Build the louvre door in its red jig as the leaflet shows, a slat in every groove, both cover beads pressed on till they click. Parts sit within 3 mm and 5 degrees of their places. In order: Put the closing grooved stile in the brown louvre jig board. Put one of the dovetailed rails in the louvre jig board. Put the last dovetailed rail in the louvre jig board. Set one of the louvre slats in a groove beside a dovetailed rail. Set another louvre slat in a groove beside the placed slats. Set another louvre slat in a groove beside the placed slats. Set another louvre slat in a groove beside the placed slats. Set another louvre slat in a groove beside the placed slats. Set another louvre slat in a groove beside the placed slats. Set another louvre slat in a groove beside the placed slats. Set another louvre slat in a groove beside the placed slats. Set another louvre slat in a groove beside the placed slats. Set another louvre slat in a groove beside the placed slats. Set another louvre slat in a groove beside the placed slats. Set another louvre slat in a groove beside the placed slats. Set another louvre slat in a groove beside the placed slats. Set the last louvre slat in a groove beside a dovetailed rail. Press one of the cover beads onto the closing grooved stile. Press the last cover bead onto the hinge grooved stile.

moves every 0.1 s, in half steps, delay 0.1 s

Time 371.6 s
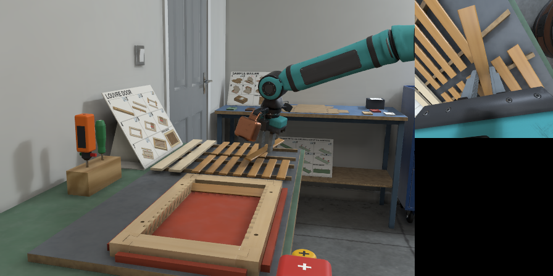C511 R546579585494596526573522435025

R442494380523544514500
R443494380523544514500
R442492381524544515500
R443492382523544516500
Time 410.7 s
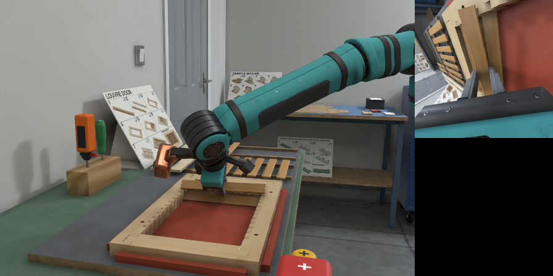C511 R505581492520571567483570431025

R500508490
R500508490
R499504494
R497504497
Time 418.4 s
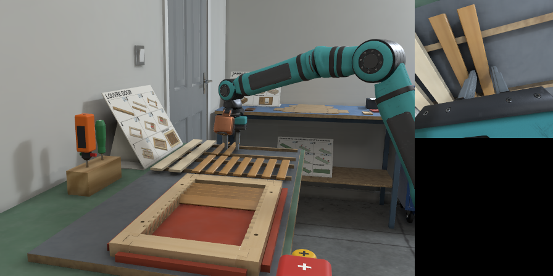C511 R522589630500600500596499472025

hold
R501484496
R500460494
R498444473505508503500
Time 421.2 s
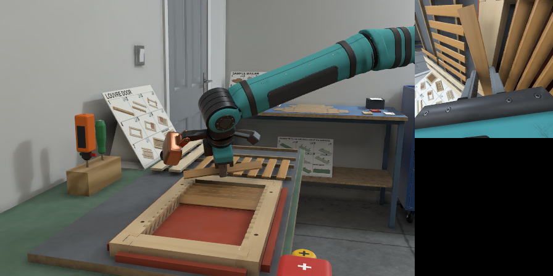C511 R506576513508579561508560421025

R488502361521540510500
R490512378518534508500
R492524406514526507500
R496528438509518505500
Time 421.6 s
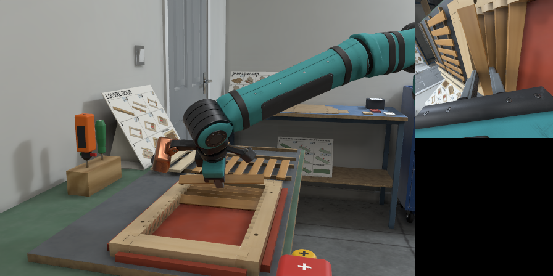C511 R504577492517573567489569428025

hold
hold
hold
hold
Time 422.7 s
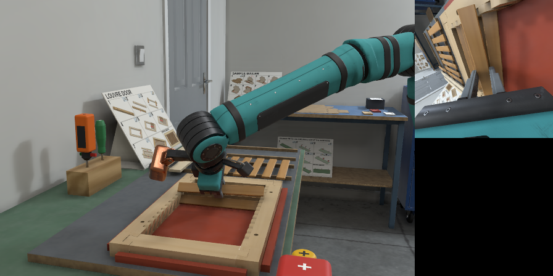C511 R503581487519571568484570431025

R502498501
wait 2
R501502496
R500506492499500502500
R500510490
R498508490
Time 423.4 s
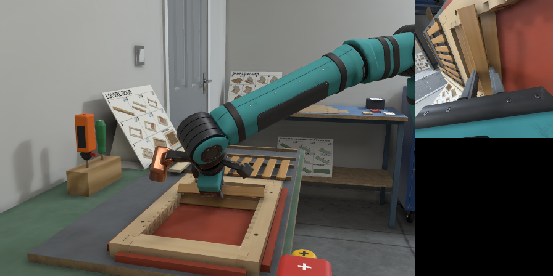C511 R503581486519571568483570431025

R497506495
hold
R498502499500504502500
R497504497501506504500
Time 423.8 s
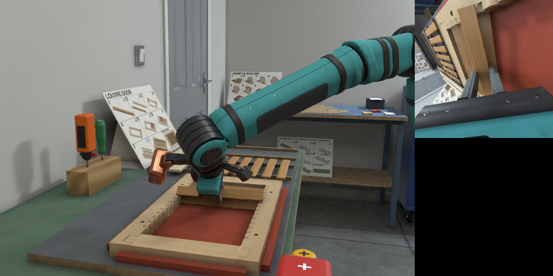C511 R502583485519572567483570431025

R498508492
R499512488
R498514486
R498514486
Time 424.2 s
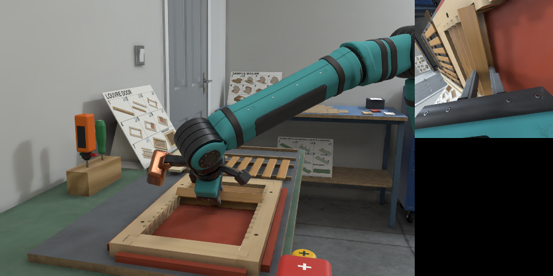C511 R502584483519571567480570431025

hold
hold
hold
hold
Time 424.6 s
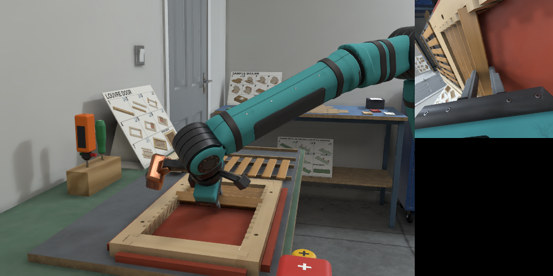C511 R501586482520571567480570431025

R502498501500500500510
R502498501500500500508
hold
hold
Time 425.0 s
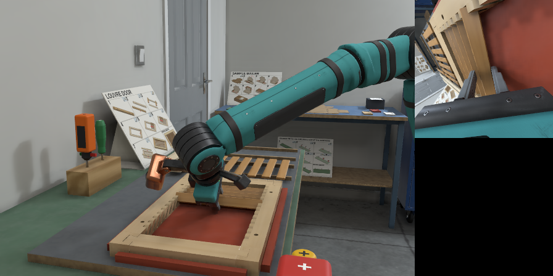C511 R501586482520571567480570432033

R502494499
R499478490
R496458485498498501500
R496442509496490499500
R499438548491482496500
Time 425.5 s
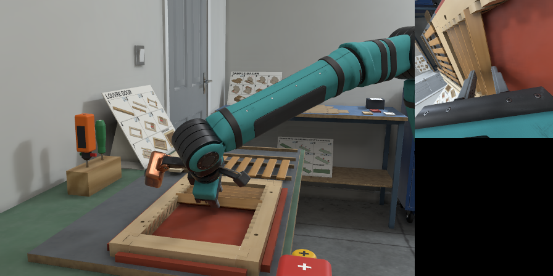C511 R501583480519572567480570431033

R503452593486472494500
R507472622481466490500
R508488641480462490500
R510496648480460488500
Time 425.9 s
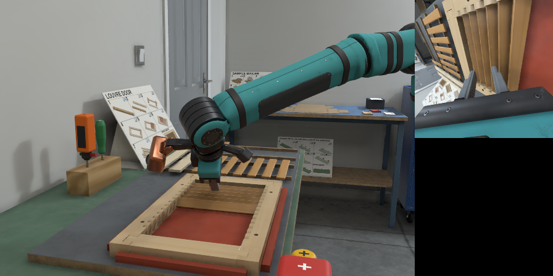C511 R501576495512577563495564423033

R510498650479460491500
R510500648480460490500
R510500649481460490500
R512500649481460491500
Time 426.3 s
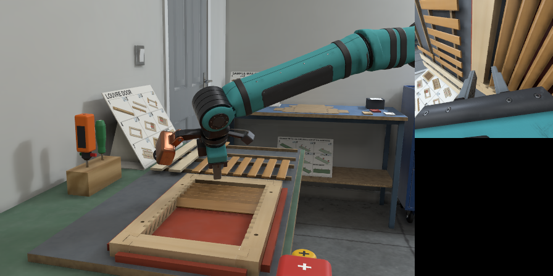C511 R502576515505582557513556418033

R511500649480460490500
R513500648480460491500
R511500649480460489500
R512498648480460490500
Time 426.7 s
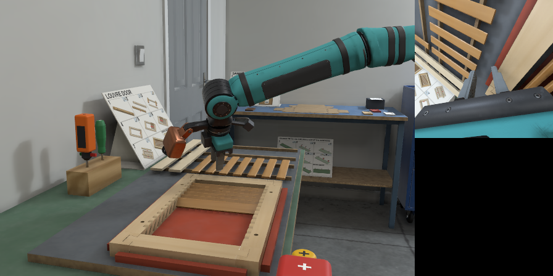C511 R503577537499588548533546418033

R512498648480460491500
R513498646480460490500
R512498646480460491500
R512498646480460490500
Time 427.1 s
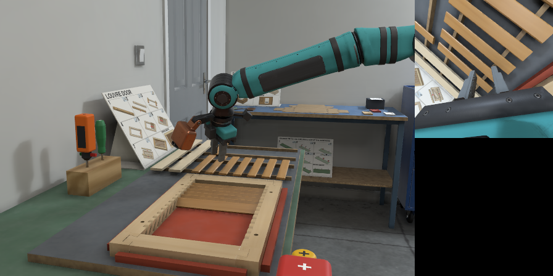C511 R505577560495592538553535422033

R513500645480460490500
R514500648480460489500
R515500645481460488500
R516498646482460490500
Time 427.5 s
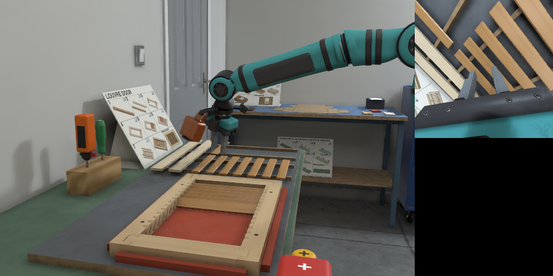C511 R507578582493596526570523432033

R515498646481460491500
R516498645481460490500
R514498646482460489500
R515500644481460489500
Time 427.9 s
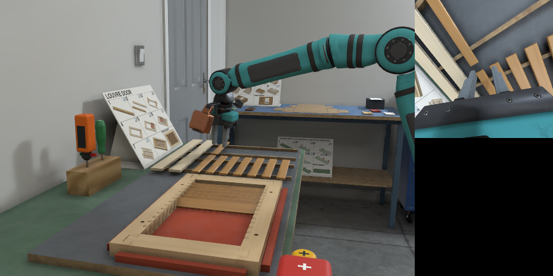C511 R509578604494599514584513447033

R515502642482460490500
R516508632481464490500
R513518609485470492500
R512526582489478494500
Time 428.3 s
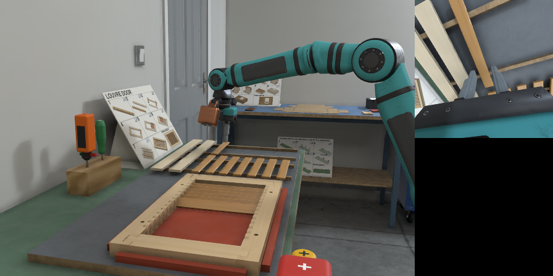C511 R511578625498600503593503464033

R507522549
hold
R502504508
hold
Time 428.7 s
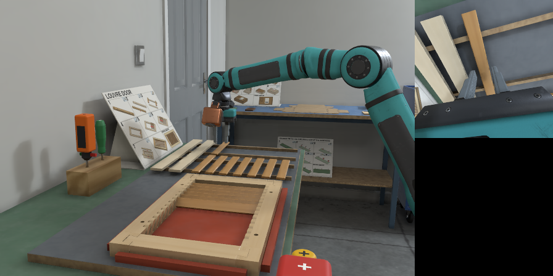C511 R511582633500600499596500471033

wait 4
R503496497
R503496495
hold
R501496496
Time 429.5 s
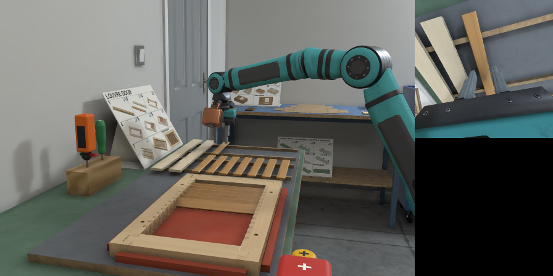C511 R512582634500600499596500471033

hold
hold
R501510498502498499500
R499522498
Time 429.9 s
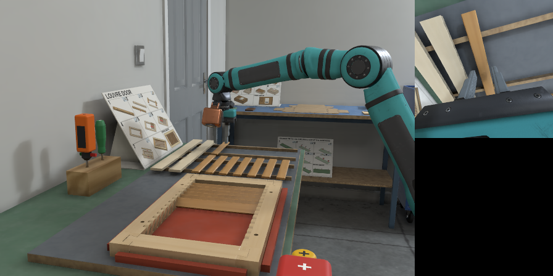C511 R511582633500600499596500471033

R499534498
R499534498
R501524498
hold
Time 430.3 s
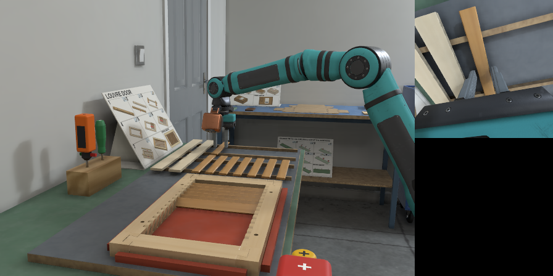C511 R511587633500600500596500472033

hold
hold
hold
R502498499500498500467
hold
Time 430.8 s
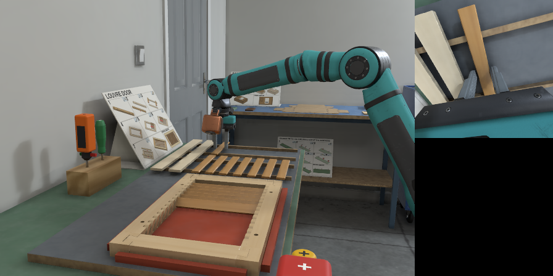C511 R511588633500600500596500472033

hold
hold
R501492498
R500472494500502500500
R500448485502504501500
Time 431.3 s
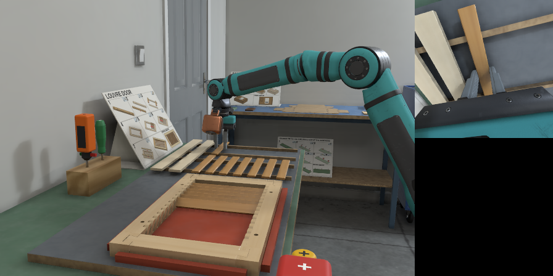C511 R511588633500600500596500473025

R496440451507514504500
R495446412514524506500
R491464375517532509500
R489478358521536512500
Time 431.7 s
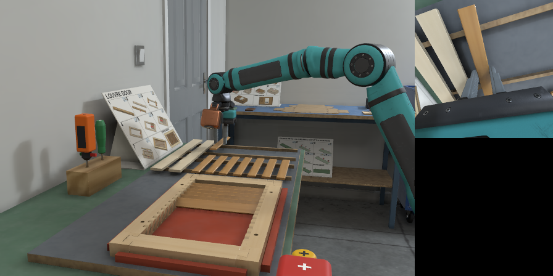C511 R511582628499600502595502467025

R488488350520540514500
R489492347521540513500
R491492345522542513500
R491492345521540513500
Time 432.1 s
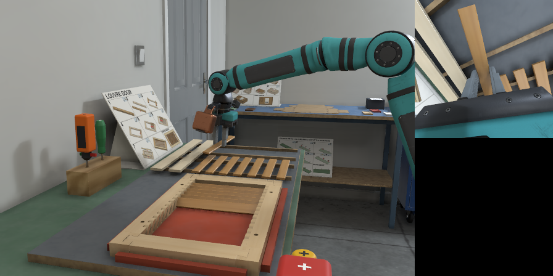C511 R509579607495599514586511450025

R491494346520540513500
R490494347521540512500
R491494345521542514500
R491492345522542513500
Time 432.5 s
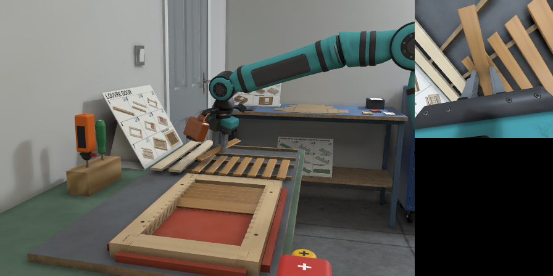C511 R507579581494596529570524433025

R492494344521542513500
R492494345520540513500
R492494346521540512500
R492492345521540513500
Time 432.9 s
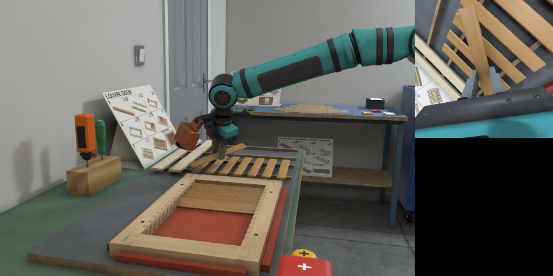C511 R505578558496591541552537423025

R493492347521542512500
R493494345522542513500
R494494346523542512500
R494494346523542512500
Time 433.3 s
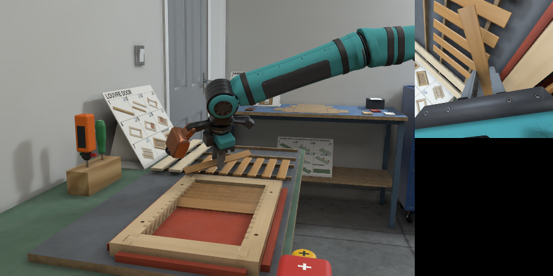C511 R504578538499587550535547419025

R494492346521542512500
R496494346522542511500
R495494344520542511500
R495494345520542512500
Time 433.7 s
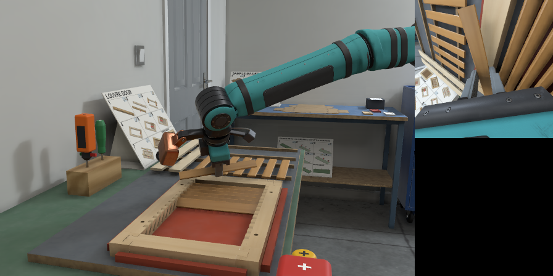C511 R503577514506580559513558420025

R495498350521540510500
R497504360520538511500
R497518384516530508500
R499528414512524505500
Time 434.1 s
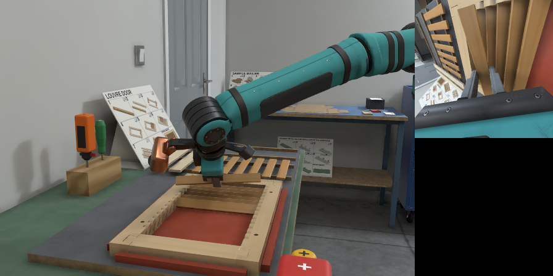C511 R502577491514574566493567426025

R501526449
hold
hold
R502500500
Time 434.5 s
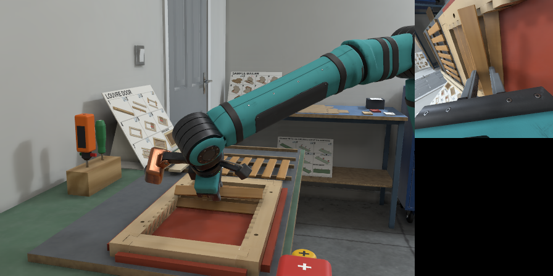C511 R501581480520571568485571431025

hold
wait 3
R503498505
hold
hold
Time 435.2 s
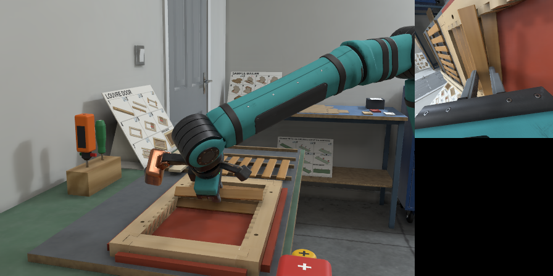C511 R501581480520571568484571431025

hold
hold
R499500496498500502500
R498504492499502504500
R496506491
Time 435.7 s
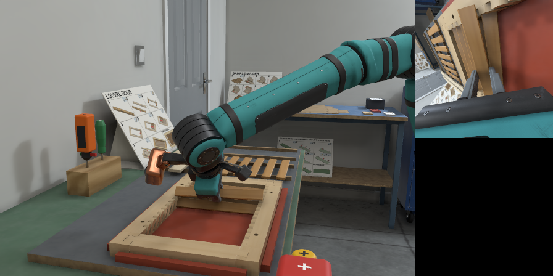C511 R502581480520571568484571431025

R498506490
R497504495
R497502497
R498502499499502502500
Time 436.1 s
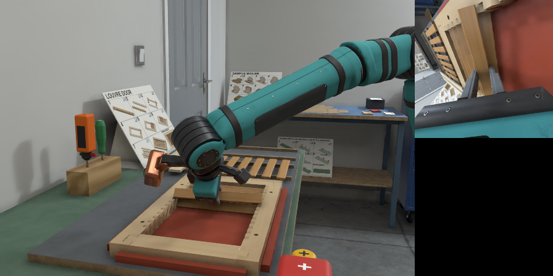C511 R501582479519571567482570431025

R497504497499504504500
R498508492
R499512488
R498514486
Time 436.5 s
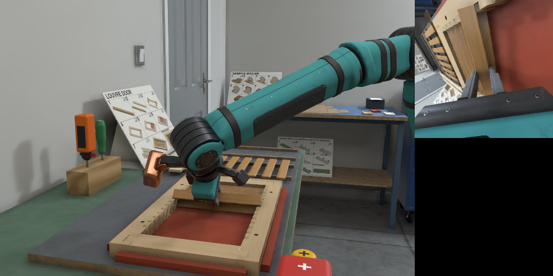C511 R500583478519572567480570431025

R498514486
hold
hold
hold
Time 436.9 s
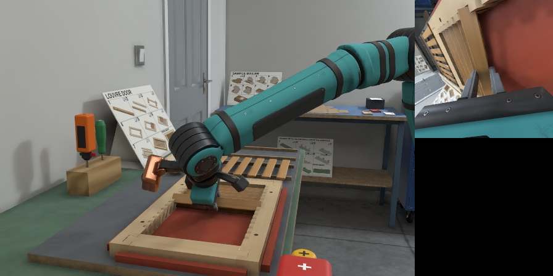C511 R500585476519572567480570431025

hold
R502498501500500500510
R502498501500500500508
hold
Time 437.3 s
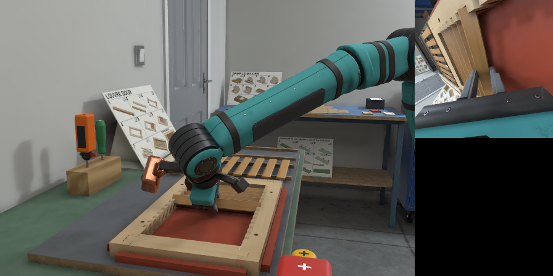C511 R500586476519572567480570431035

hold
R502494499
R499476490
R497456482
R508442498495490497500
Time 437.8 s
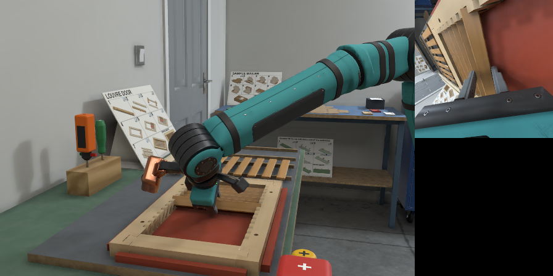C511 R500585475519572567480570431033

R524440524490478495500
R543454557483466492500
R555472578479460490500
R560490589478456488500
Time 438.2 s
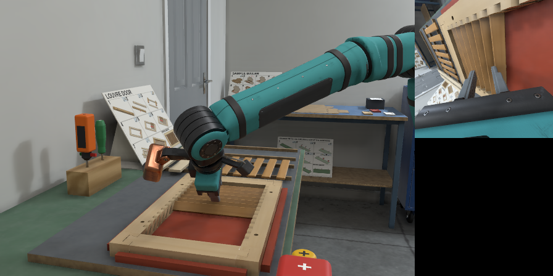C511 R503577478514575565490566426033

R561498595477454488500
R562500597476454489500
R565500596477454489500
R566500595475454489500
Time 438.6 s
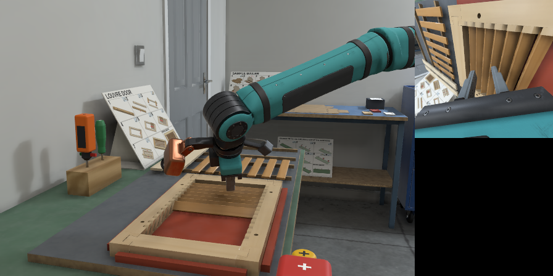C511 R512576492505582558513557419033

R567502595476454487500
R566500594476454487500
R567500595477454488500
R565500592477454488500
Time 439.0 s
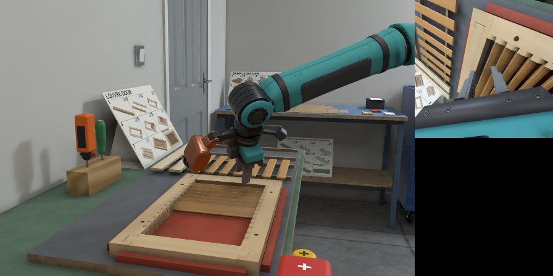C511 R520577505499587549533546418033

R568500594477454488500
R566500593476454489500
R567500594477454487500
R568500593477454488500
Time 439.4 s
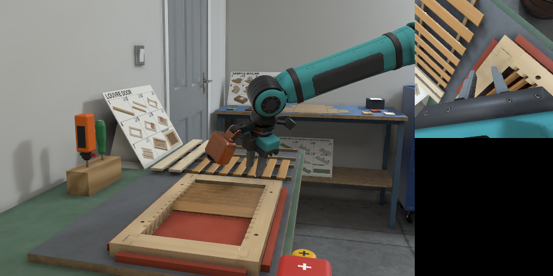C511 R530577519494593536555533424033

R568500593477452486500
R569500593478452488500
R568498592478454488500
R570498593477454488500
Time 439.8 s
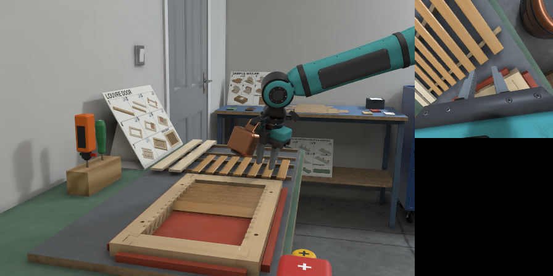C511 R540578533493597523575520437033

R569500590478454487500
R568504589478454488500
R566508587479456487500
R556518572483464488500
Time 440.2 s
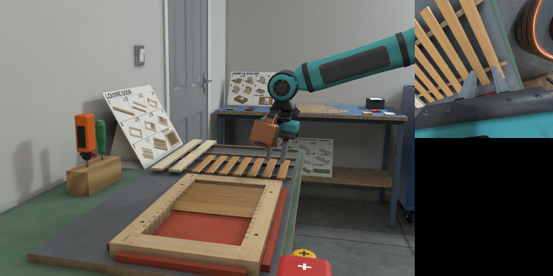C511 R550578547495599509589509455033

R543528555487474490500
R527524533493484494500
R516516516
hold
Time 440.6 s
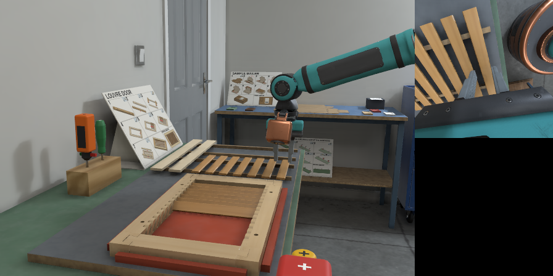C511 R557581557499600500595501470033

R504500501
hold
R502498499500500500500
hold
R502500499
R501510498
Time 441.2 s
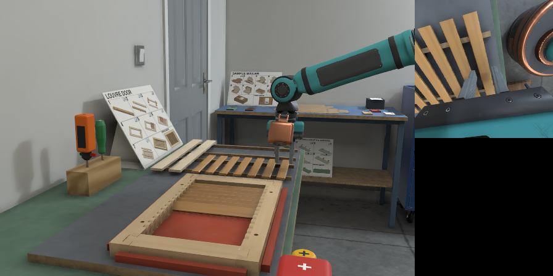C511 R558582558500600500596500472033

R501522498
R501532498
R501534498
R501524498
